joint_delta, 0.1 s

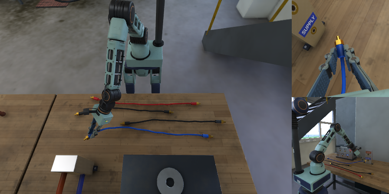R joints 9 36 -3 101 -66 25 96, 638 -237 102, 40 -50 -77, -77 -64 1, 19. Torso joints 427. Base. Camera 873 88 865, -53 -4 -85, -3 100 -3

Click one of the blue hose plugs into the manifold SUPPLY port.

R538490497521455407446481 B500500500
